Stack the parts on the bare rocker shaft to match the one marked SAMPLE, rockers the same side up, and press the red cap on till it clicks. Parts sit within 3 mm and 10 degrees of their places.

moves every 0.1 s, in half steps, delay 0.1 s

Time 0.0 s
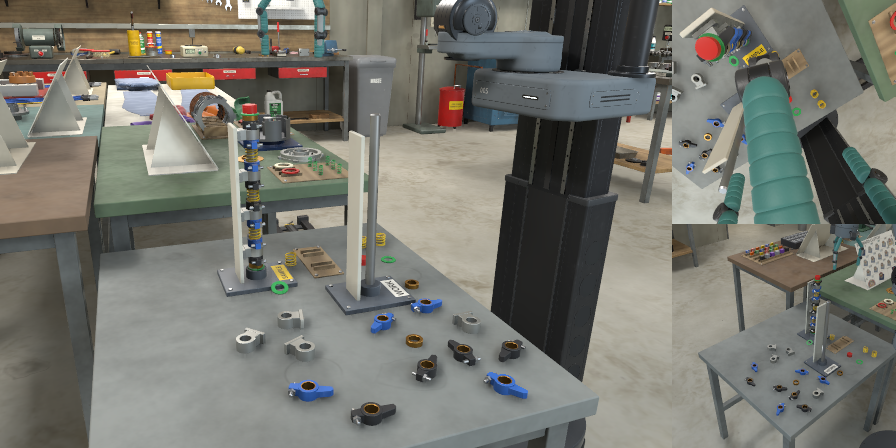C519 R482514548499600500452500588128e539431561

hold
R500506500
R500520500e500518500
R500536500e500536500
R500546500e500544500
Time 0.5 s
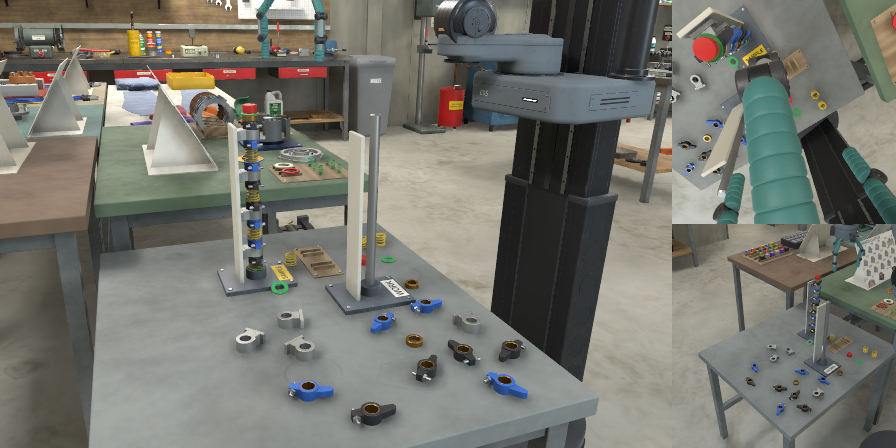C519 R482518548499600500452500588128e539432561

R500548500e500542500
R500544500e500540500
R500536500e500540500
R500522500e503534501
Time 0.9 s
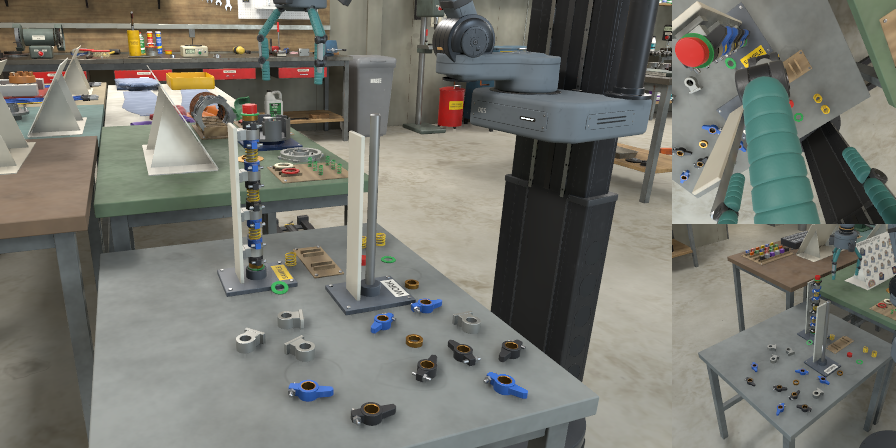C519 R482528548499600500452500588128e539442561

hold
hold
hold
hold
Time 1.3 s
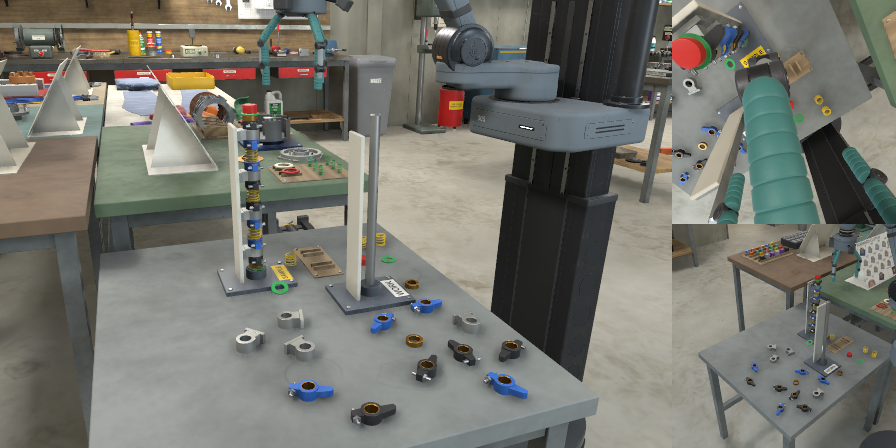C519 R482529548499600500452500588128e539446561

hold
R524538500504476500460
R550576505508450503460
R565596509507434506460
R573604512504428505460
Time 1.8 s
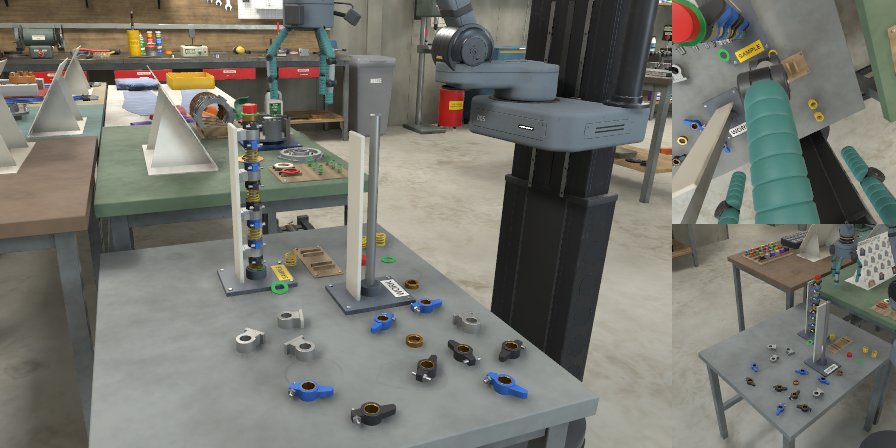C519 R487538548498600502437497577121e542445561

R573608517502424504460
R565610515501420502460
R543614508499414498461
R517612499498416496500
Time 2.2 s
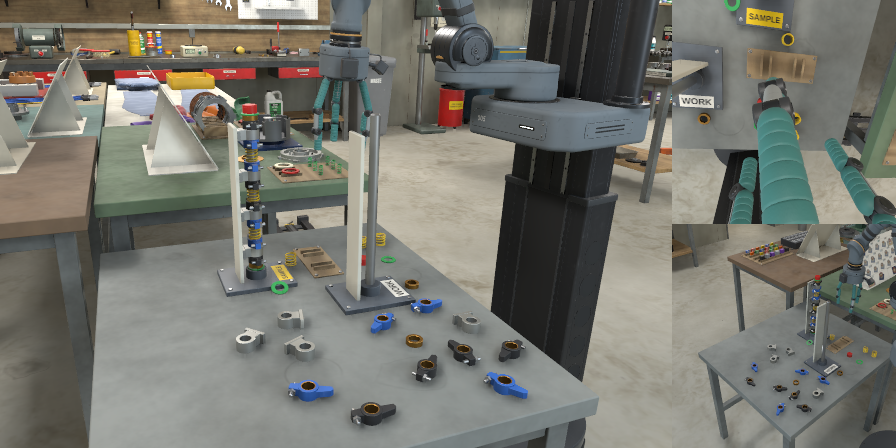C519 R502562551493600503405492529087e544444561

R506590499498440496500
R507564501498464501500
R512552502497476503500
R513550499498478501500
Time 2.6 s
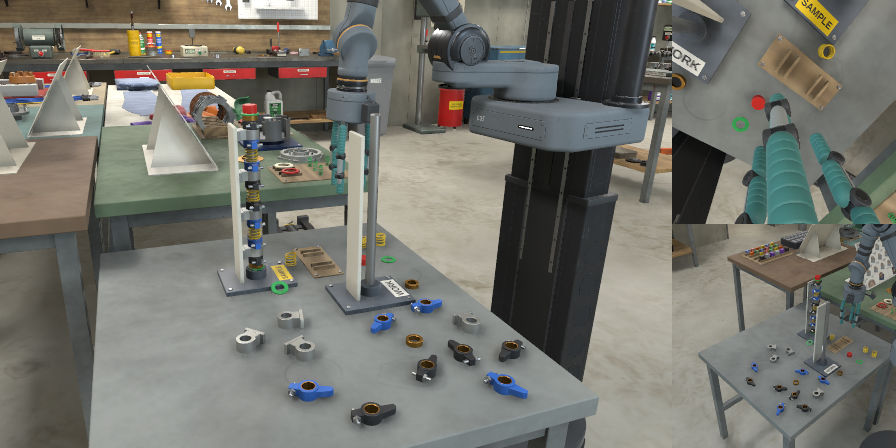C519 R505583551494600499402494481057e527453559

R514556503500476500500
R535578511501466497500
R560594524504456494500
R567576523504460494500e458582479
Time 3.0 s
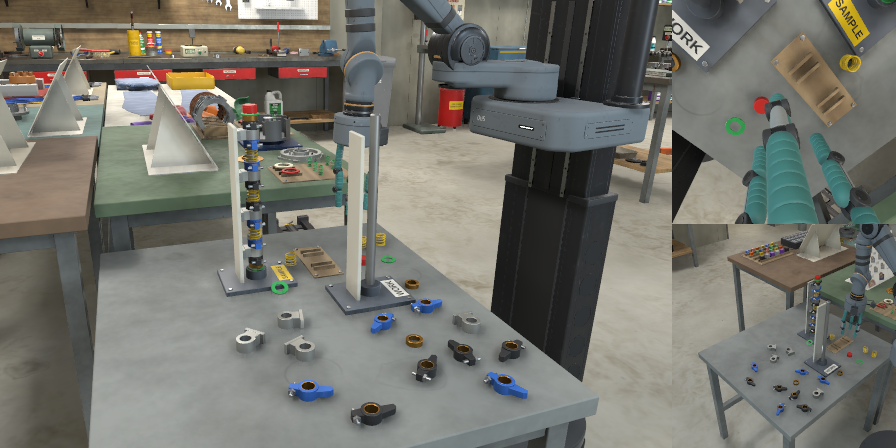C519 R510597553495600498408495461057e516464555

R560550522502472495500e496558486
R557538521502476495500e513544486
R557532521503478497500e520546481
R558526518502480499500e535536485
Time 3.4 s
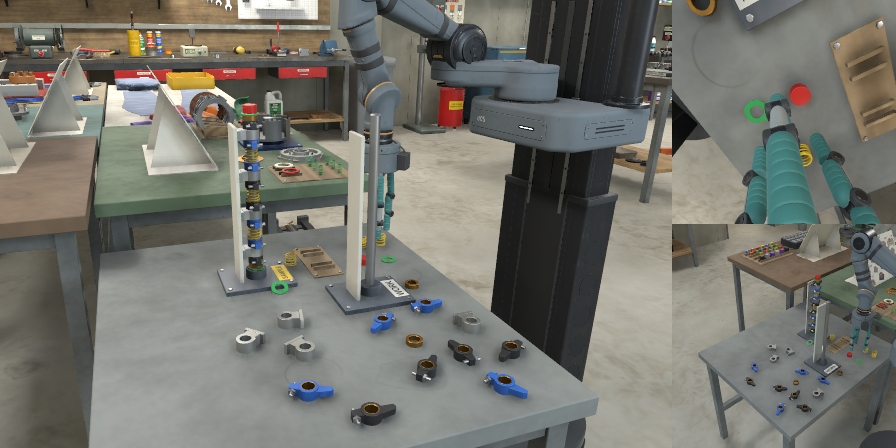C519 R524610558500600500421500439057e512480551

R550518515500484500500e548526495
R530508509e526510500
R510502502499498498500e504502500
R499500498
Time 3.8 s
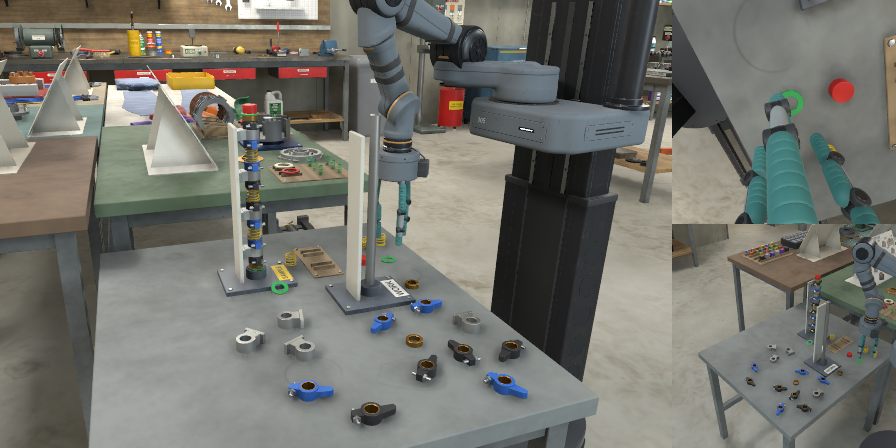C519 R534615561499600500428500430057e519485548

hold
R500508500
R499528498e502530499
R498546496e506540498
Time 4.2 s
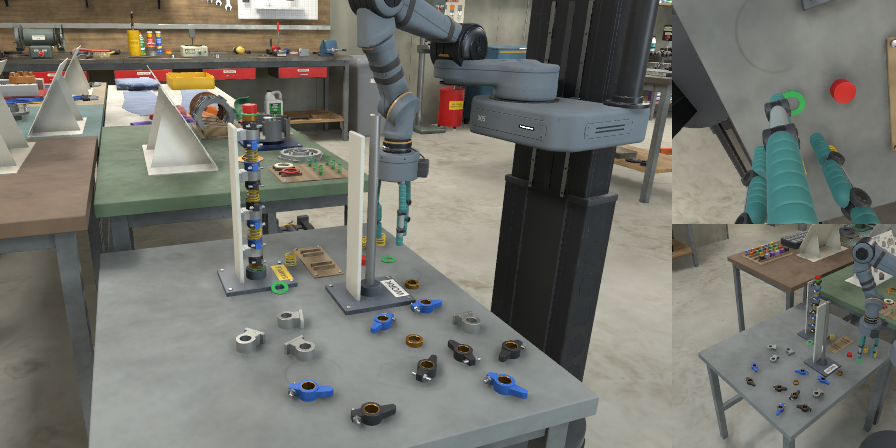C519 R534615561500600500428500430057e519486548

R499546498e510542502
R500538500
R500526500
R500514500
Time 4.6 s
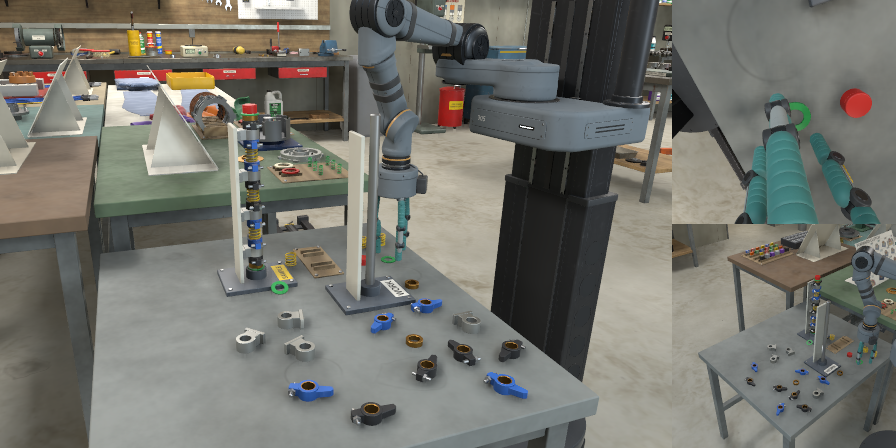C519 R534625561500600500428501430057e520495548

hold
hold
R500500500500500500484
hold
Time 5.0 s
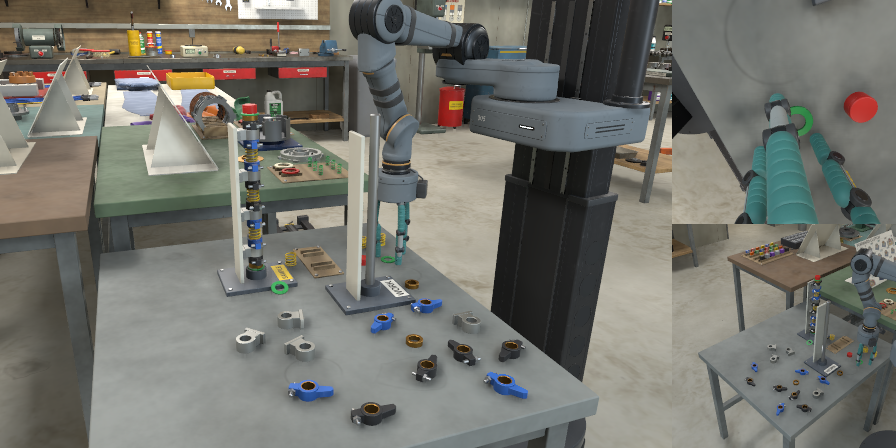C519 R534627560500600500428500430057e520497548

hold
hold
hold
hold
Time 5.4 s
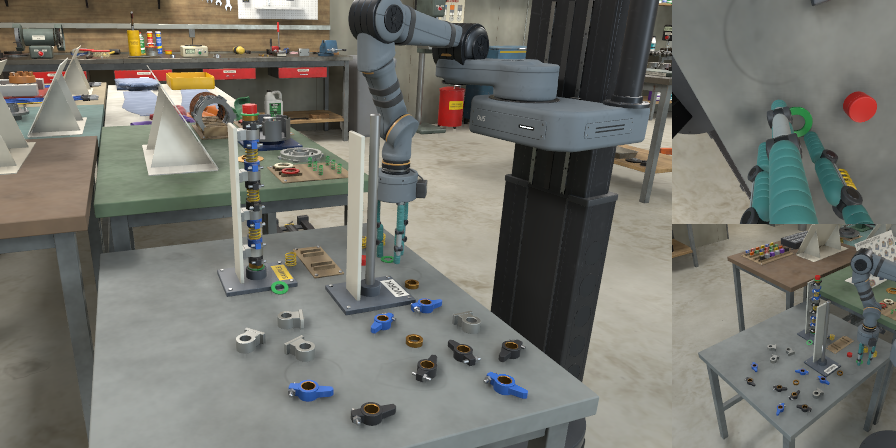C519 R534627560500600500428500430043e519497548

hold
hold
R499470498500500500493e513462510
R498434496e533420525
R494404487500506500500e552386539
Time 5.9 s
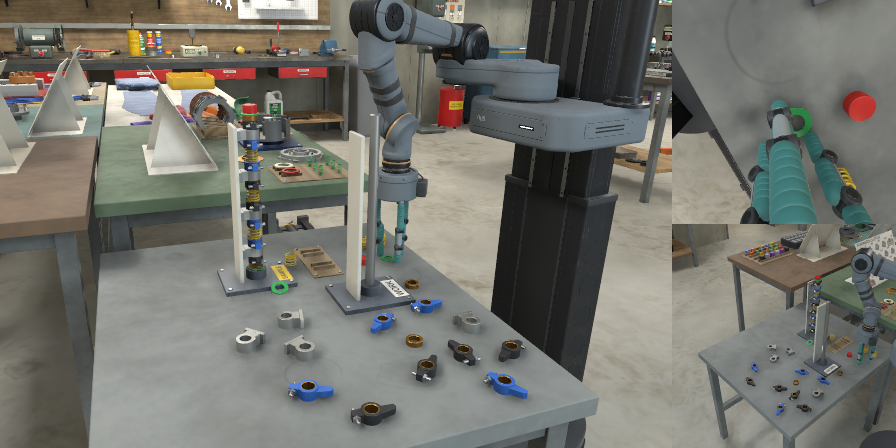C519 R534624560500600500428500430043e521494549

R490386476500512500500e566372552
R488380468501516497504
R490382463501520497500
R499382461502522499500e589408564
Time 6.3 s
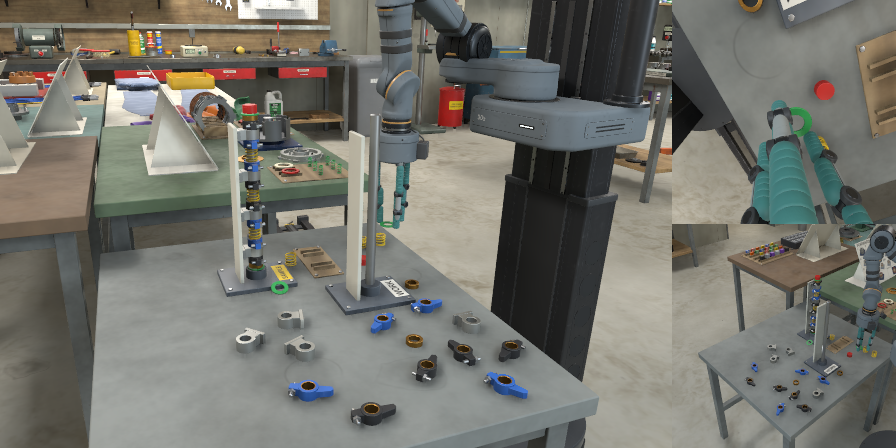C519 R532600556500600500423500436042e534468558

R510378463502524499500e608426584
R532370473498526501500
R533376475496526502500
R525386467500526500500
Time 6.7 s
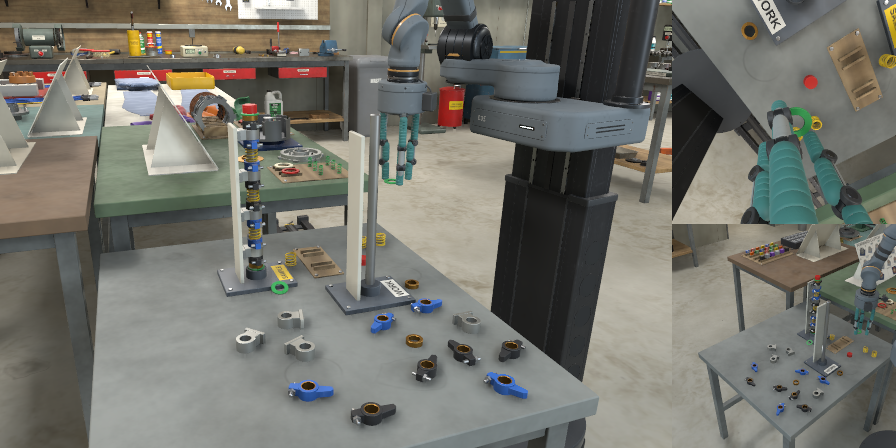C519 R535572549499600500413499451042e554448572

R514392461502528499500
R489400450502528499500
R463408435502528499500
R443416424501528497500
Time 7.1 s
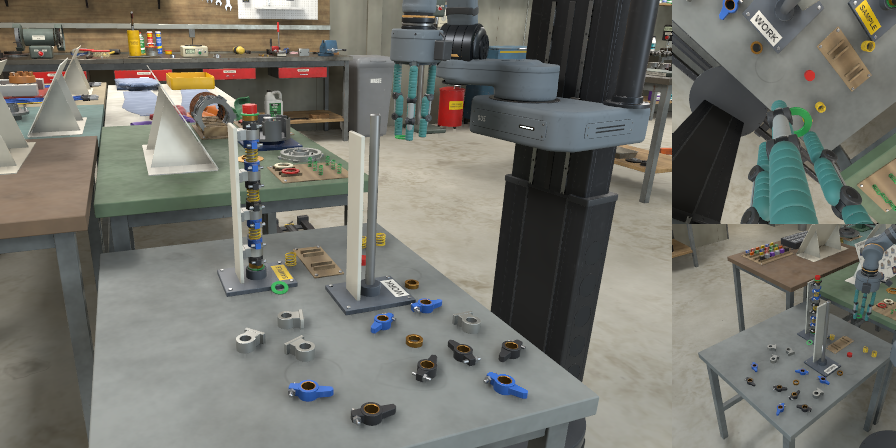C519 R537548540498600499405498470042e564441582

R435420419501528497500
R435432419500528500500
R436450419501528502500
R446478425501522502500
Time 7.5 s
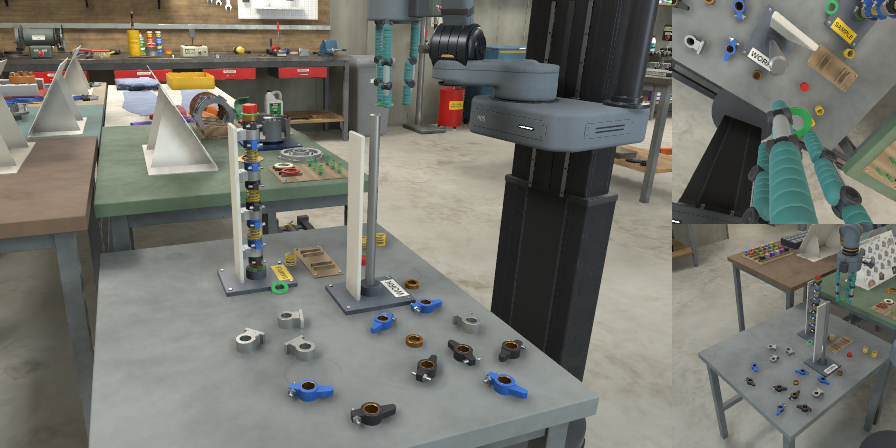C519 R525530524501600500400501491042e557443570

R460502437499518503500
R478506464
R493502488
R499500498498502501500
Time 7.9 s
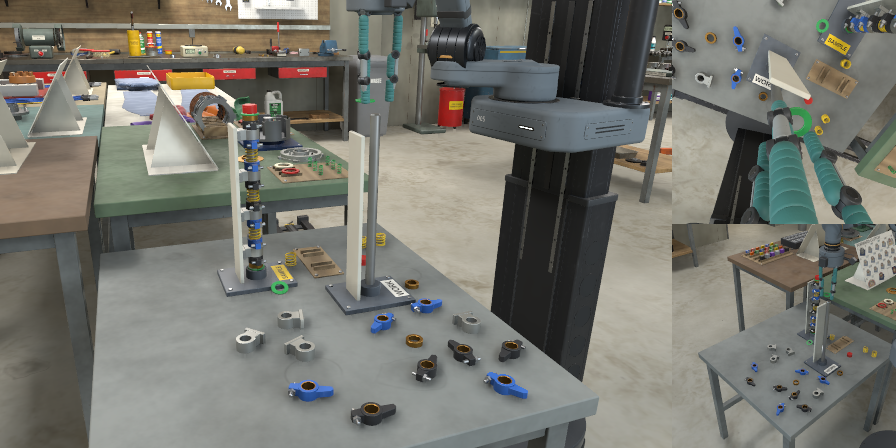C519 R516528511501600501400501504042e550446558

R500500500
hold
hold
hold
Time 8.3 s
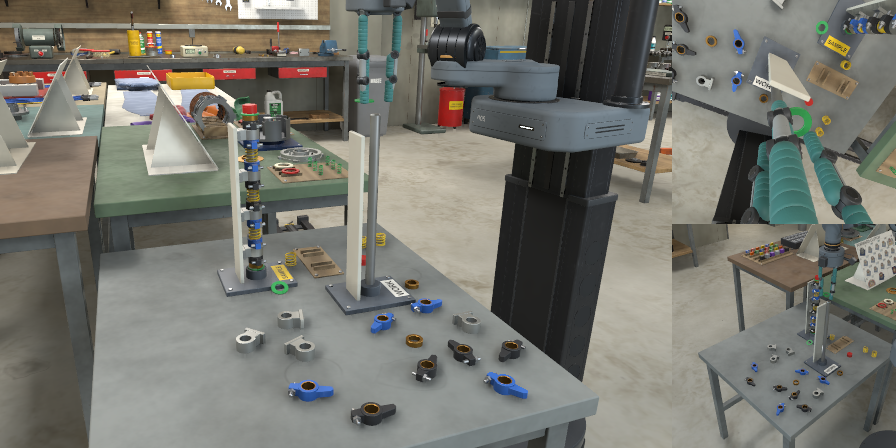C519 R516528510500600500400500505042e550446558

hold
hold
hold
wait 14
R513508501
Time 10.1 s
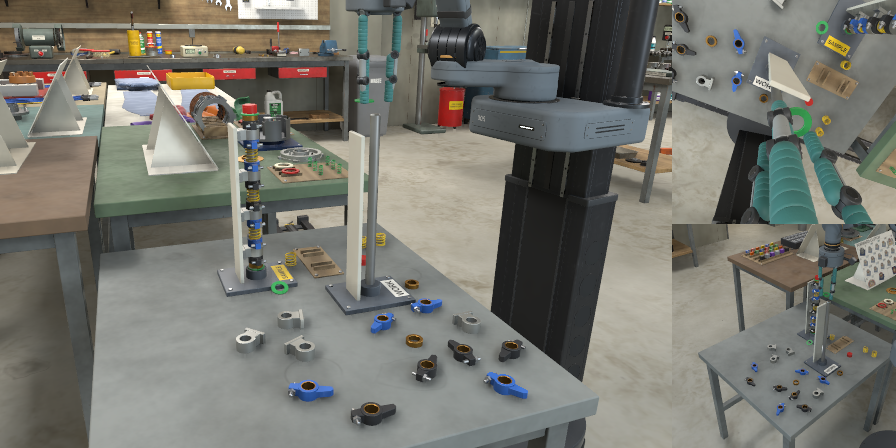C519 R516528511500600500400500505042e550446558

R527516501
R528518503
R519518503
R507516501500498500500
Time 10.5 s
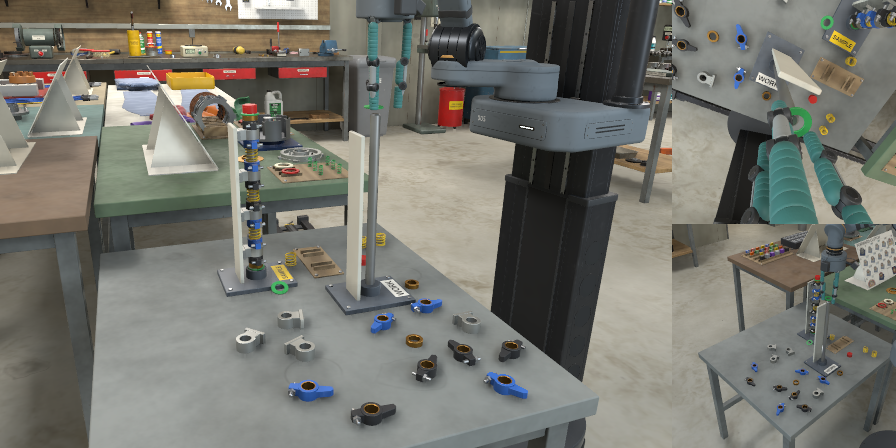C519 R521532511500600500400500505042e552446559

R500516500
R502524499500500504500
R502534499501500513500
R501550502502500525500e520506502
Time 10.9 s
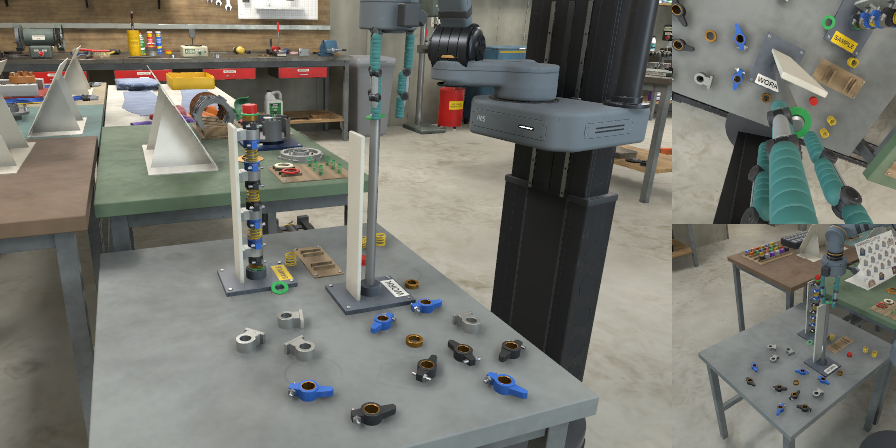C519 R521537511497600500400497504042e552446559

R501566502502500536500
R501580502500500539500
R498594501500500535500
R500612500500498520500
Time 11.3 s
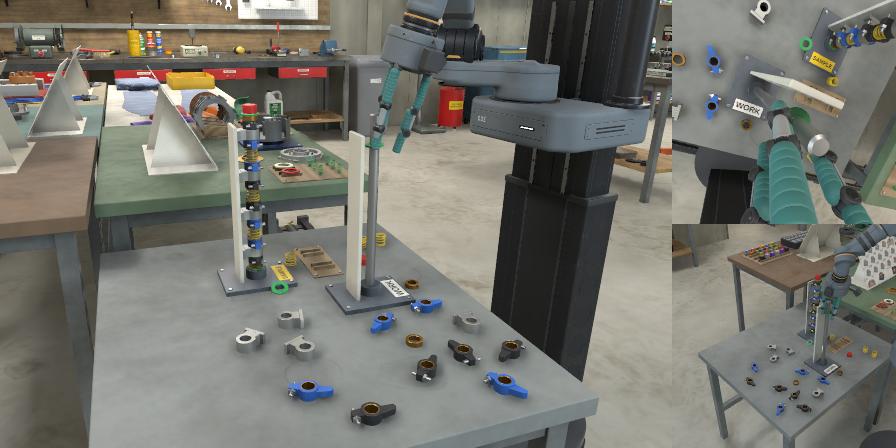C519 R522552511471596502404471504042e557448557

R500628500499498507500
R500634500e488582442
R501636502
R501636502
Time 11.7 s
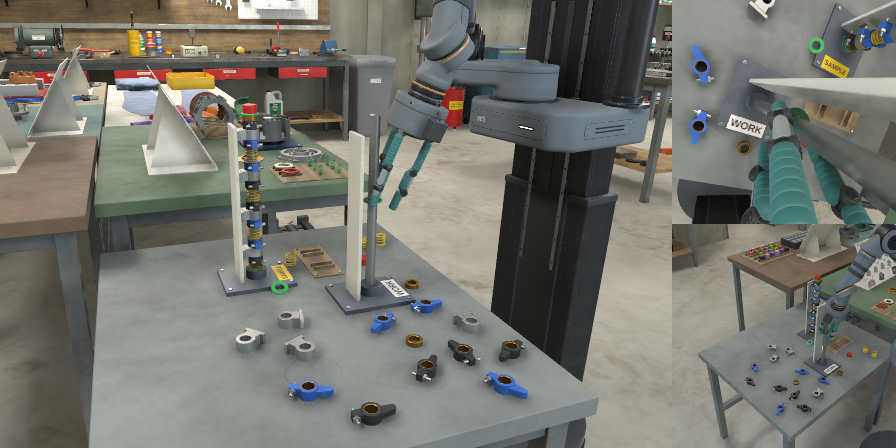C519 R522581511465594503406465504041e557461543

R500634500
R501624502
R501608502
R501582502
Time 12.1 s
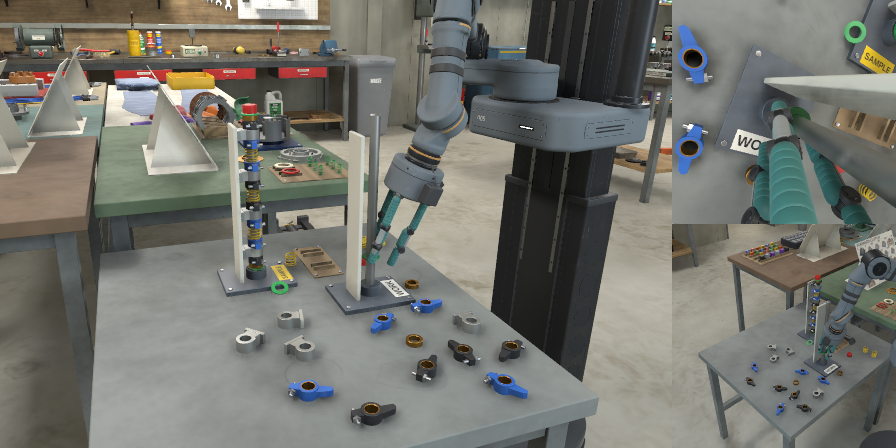C519 R522609511465594502406465503041e555484534

R498556501
R498528501
hold
hold
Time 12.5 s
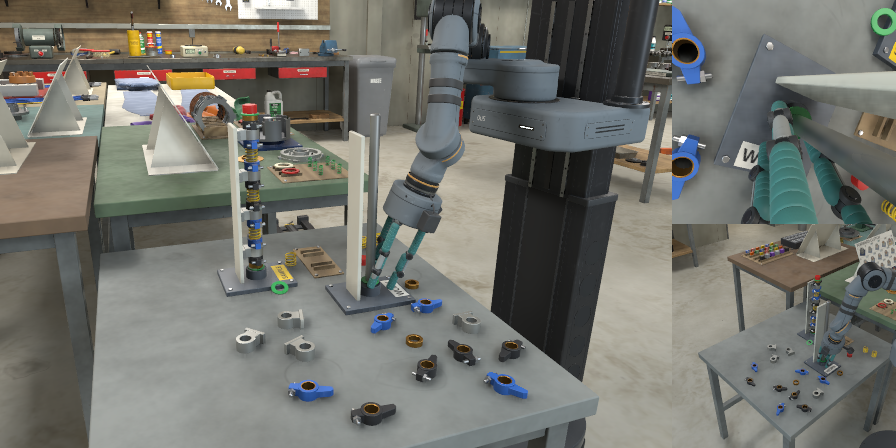C519 R522620511465594502406465503041e555496532

hold
hold
R498500501500500500513
hold
hold
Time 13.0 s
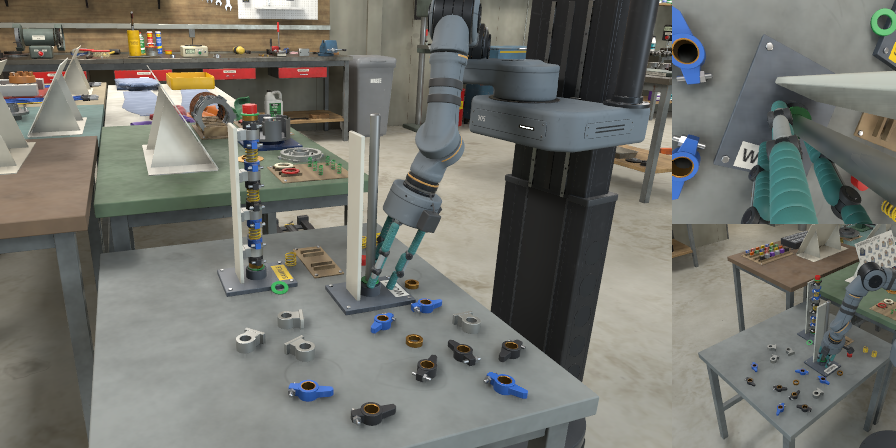C519 R522619511466594501406466503041e554496533

hold
R500500500
hold
R510494502500500496500
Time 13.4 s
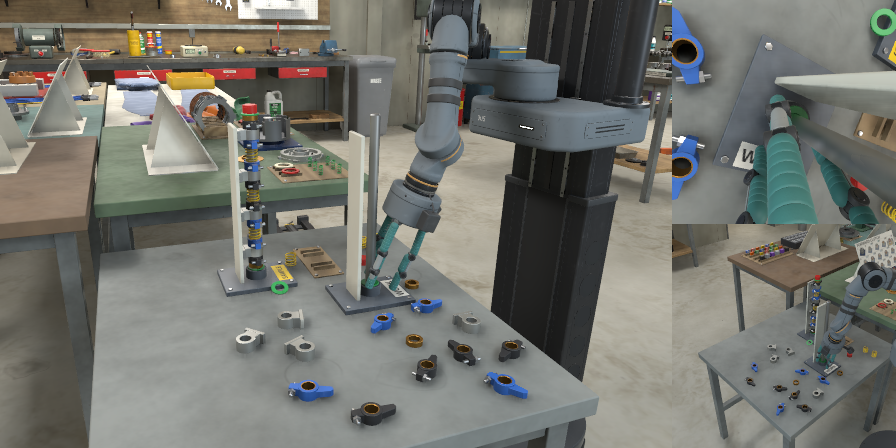C519 R522619511465594501406465503054e554497533

R532480504500500489500
R549468503498502486500
R554462503499506487500
R545448498500514491496
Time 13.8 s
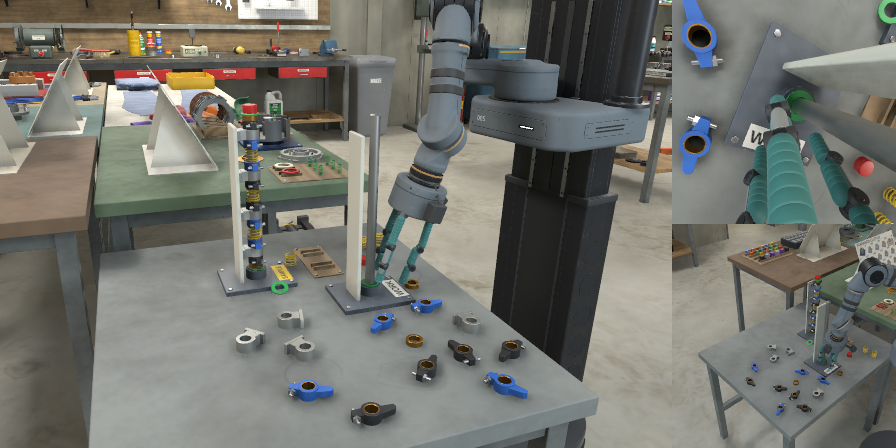C519 R528615511472596501404472504054e555490533

R529424485501524497500
R514412477502526495500
R509420476500520485500
R509442481497510477500
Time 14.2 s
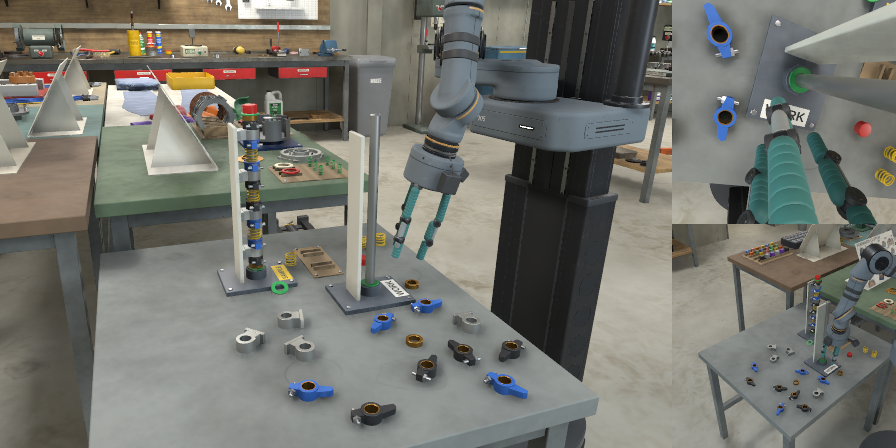C519 R535600509476597504405476518050e557475531

R515472494496500476500
R518504512497486477500e469488498
R521538533498470481500e470516496
R520564550498466486500e468538492
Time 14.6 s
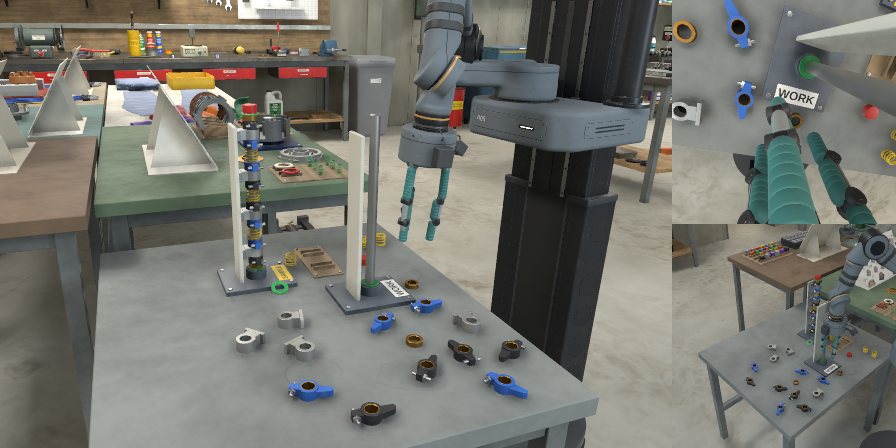C519 R538593508492600501402492518050e551466531

R519578559499470492500
R519576555500476496500
R519564544500486496500
R512542528499494498500
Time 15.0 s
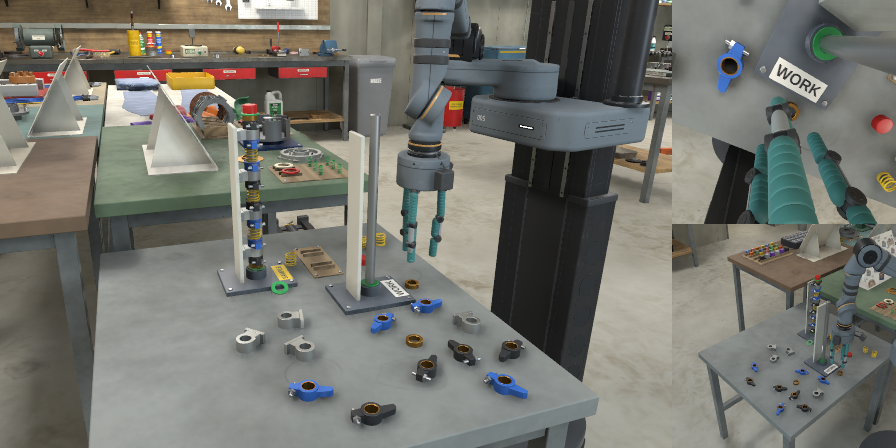C519 R542609519499600500400499495050e546477530

R506518513
hold
hold
hold
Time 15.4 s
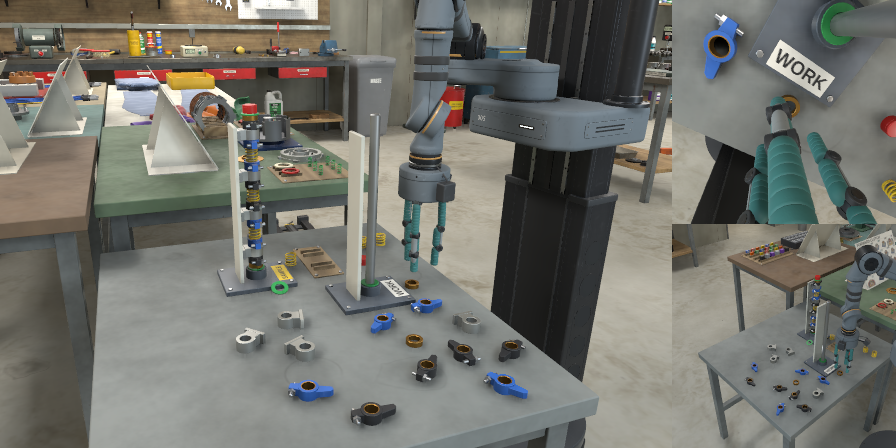C519 R544614523500600500400500492050e547483532

hold
R504522500
R506542498
R504546498
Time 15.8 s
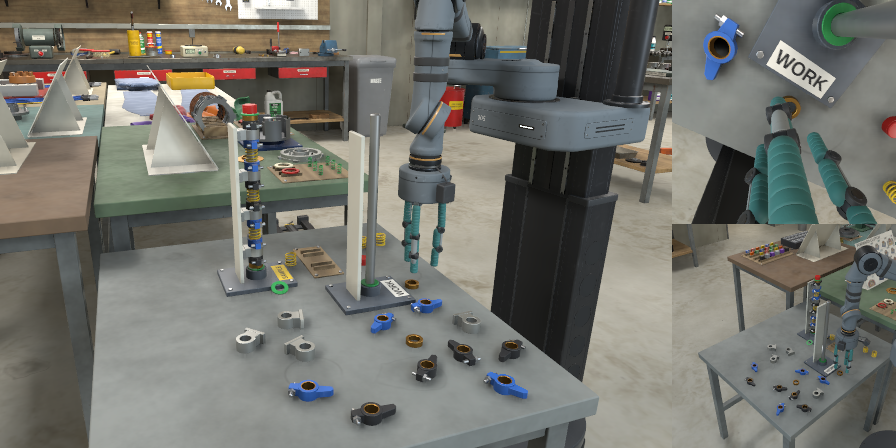C519 R544616523500600500400500492050e547484531

R502540499
R500528500
R500516500500500500483
hold
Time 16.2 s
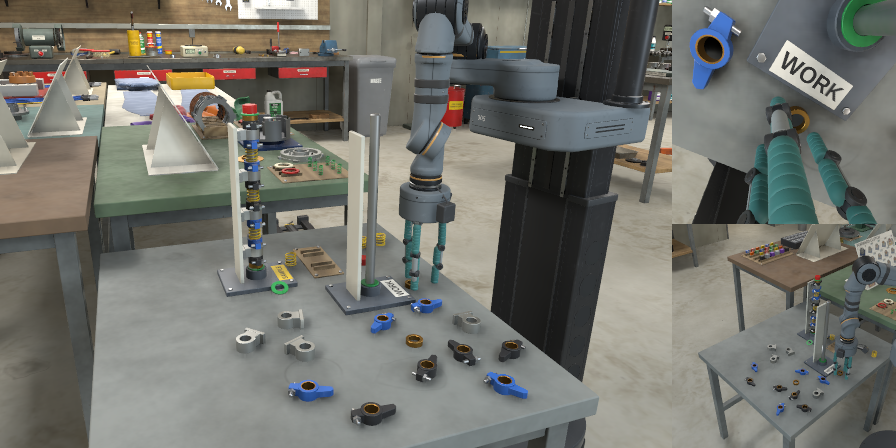C519 R544625523500600500400500492050e547493531

hold
hold
hold
hold
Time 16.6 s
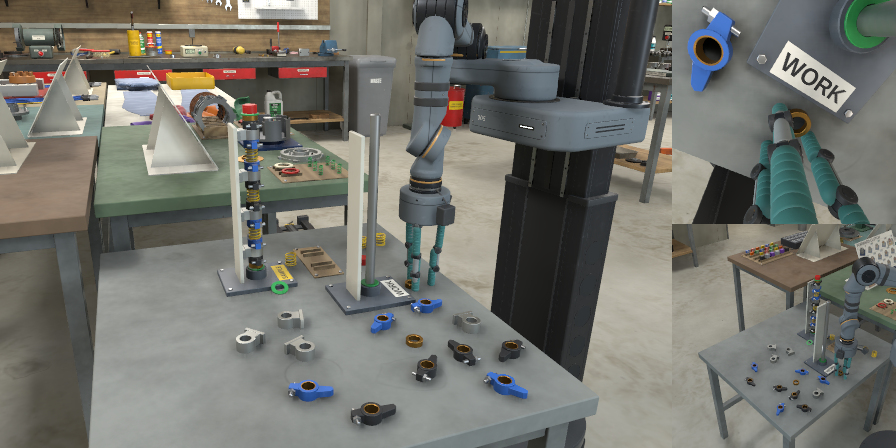C519 R544626523500600500400500492036e547494531

R500494500500500500493
R500468500
R497434497498502501500
R492402491499508503500
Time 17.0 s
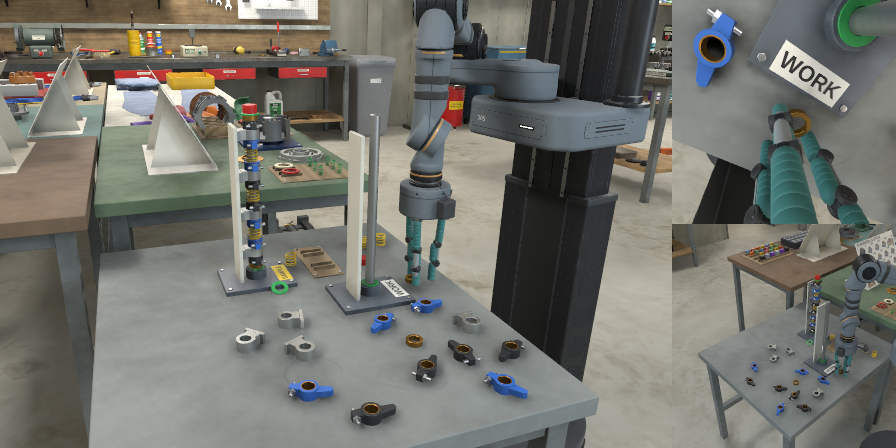C519 R544621523500600500400500493035e547491531

R488382488502514504504
R487374484504516505500e526398550
R486372482502514504500
R485370485500512500500
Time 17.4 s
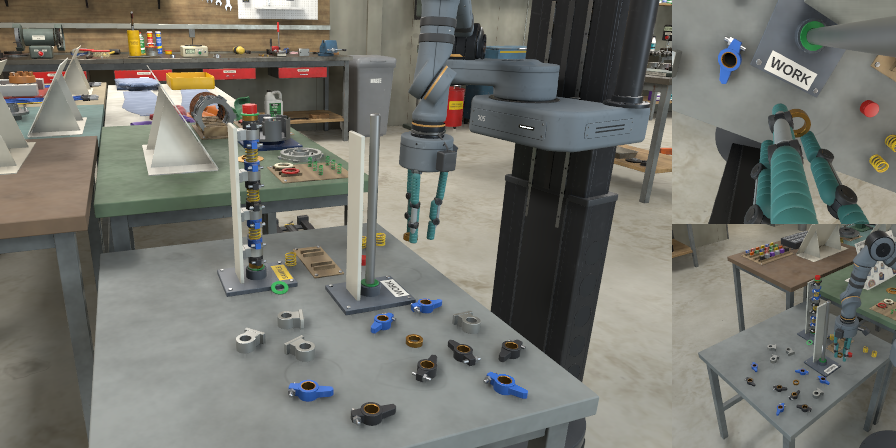C519 R542595519497600500400497502035e551469539

R483370486501510497500
R483370486503508497500
R481370486503506497500
R479372487
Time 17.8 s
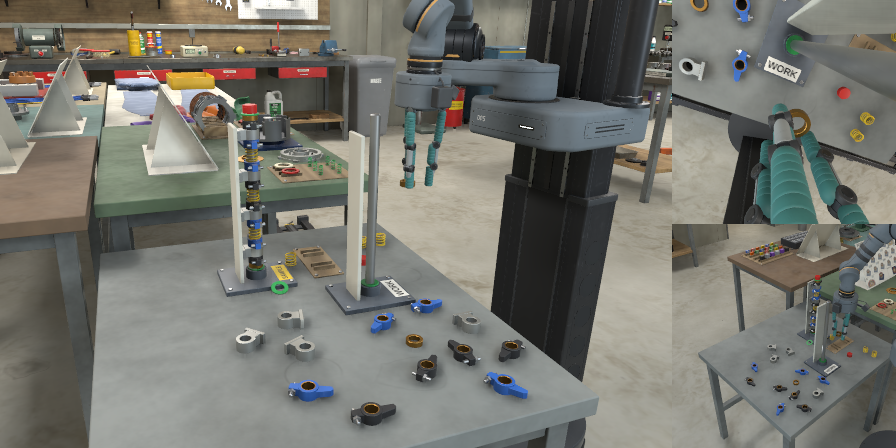C519 R538566517498600499400499509035e555451553

R476372484501500497500
R475376482
R472384481502498499500
R463408481502496499500
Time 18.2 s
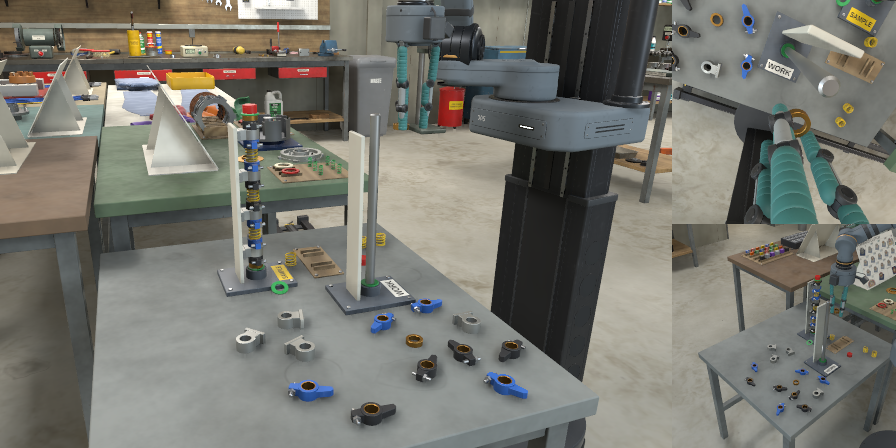C519 R533538514500600499400500509035e557444563

R452438479502496499500
R443476479503496501500
R442502482
R462506488500498500500
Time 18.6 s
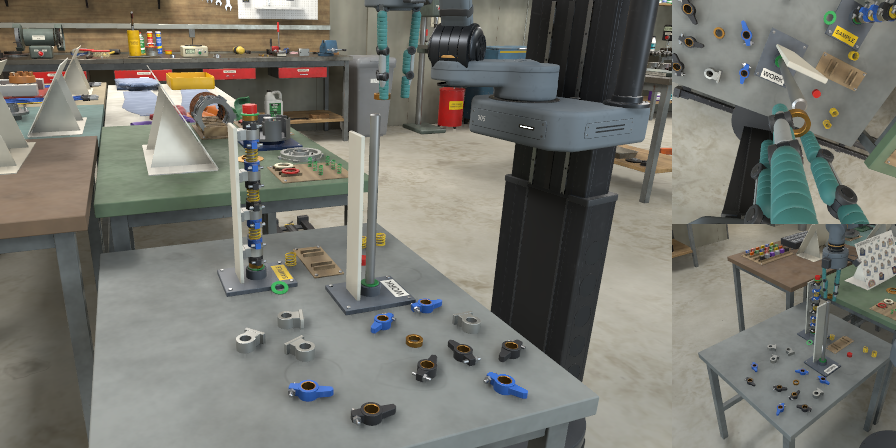C519 R522527509501600500400501506035e554444559

hold
hold
hold
hold
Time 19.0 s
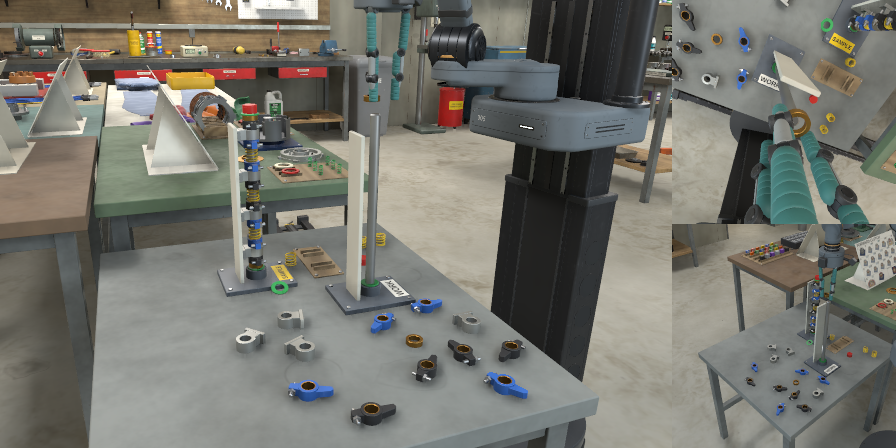C519 R519527509500600500400500505035e551445557

hold
hold
hold
hold
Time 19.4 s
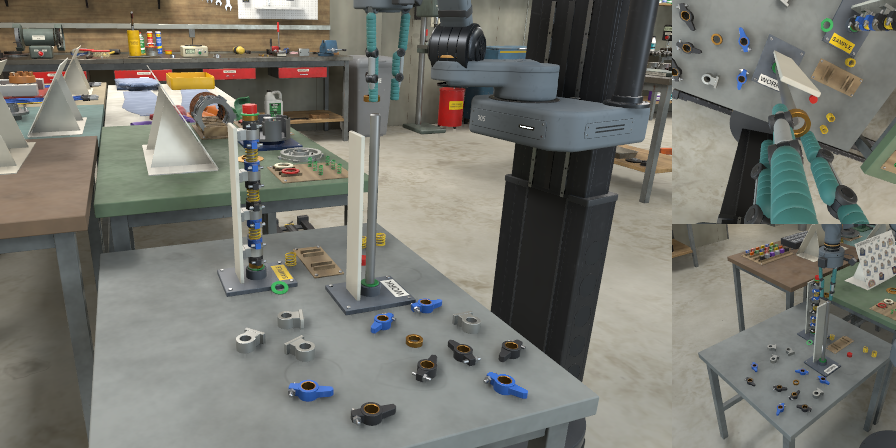C519 R519527509501600500400501505035e551445557

hold
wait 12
R505508507
R510518513
R511522510
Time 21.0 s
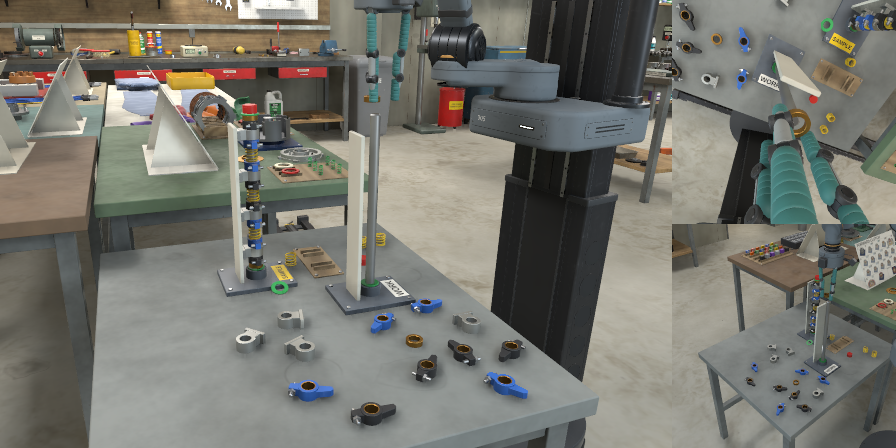C519 R520528509501600500400501505035e551445557

R508520508
R502518504
R500516500e497508503
R500522500499500503500
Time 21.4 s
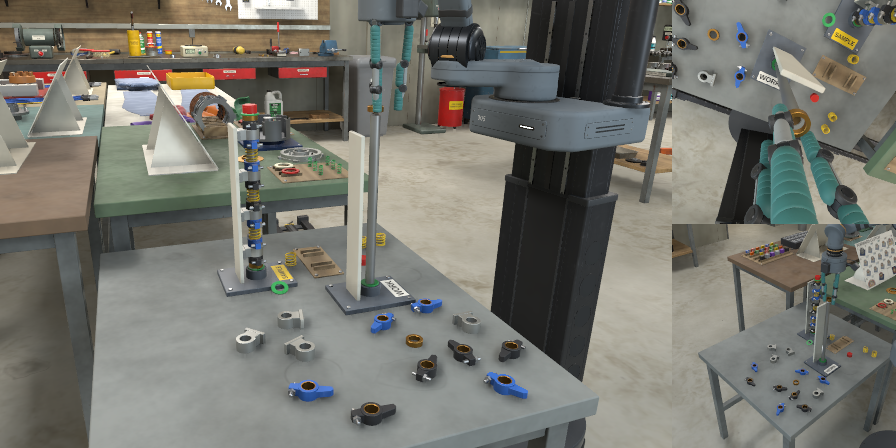C519 R521533511501600500400501505035e552445559

R501532502500500504500
R500542500501500517500
R500546500502500530500
R500554500502498534500
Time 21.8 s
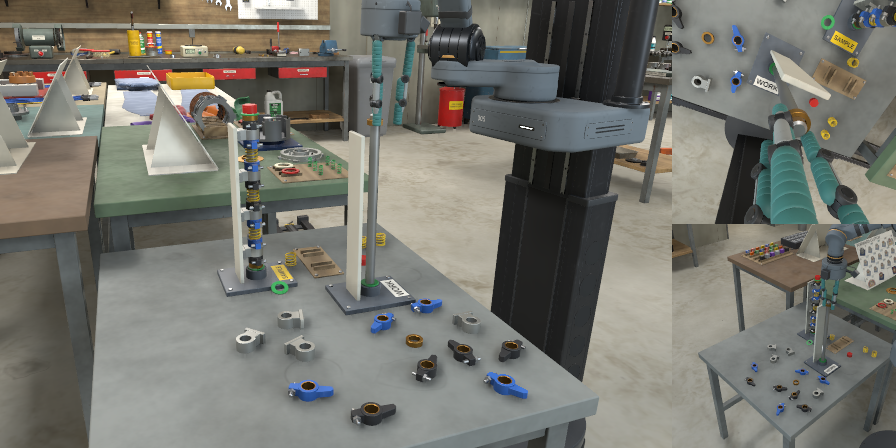C519 R521540511495600501400495506035e553446558

R498568501502498534500
R497586499501500528500
R497598499500500520500
R497610499500498511500
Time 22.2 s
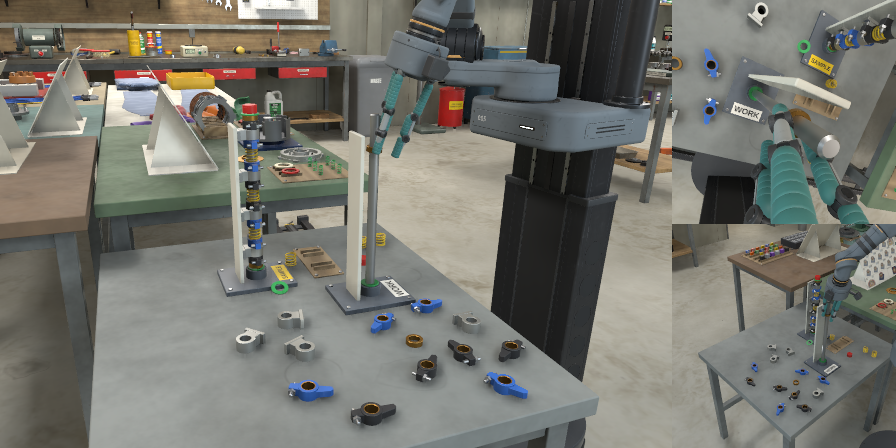C519 R522555511468595502405468505035e558448553

R496620500e490568446
R496626500
R497626499
R497626499
